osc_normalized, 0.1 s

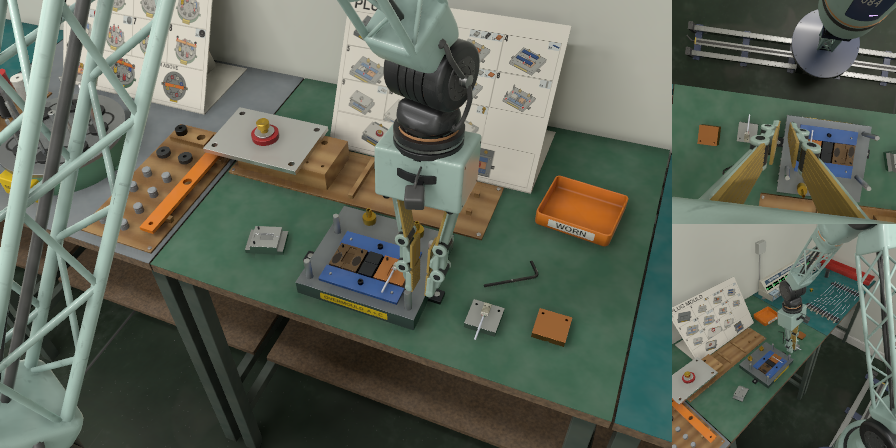R 550 -228 886, -12 -1 -99, -1 100 -1, 18. Base. Camera -55 -458 1672, 60 36 -72, 44 -90 -9

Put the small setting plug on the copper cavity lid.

[0.008, 0.115, -0.020, 0.000, 0.000, 0.000, 0.79, 0.000, 0.000, 0.000]
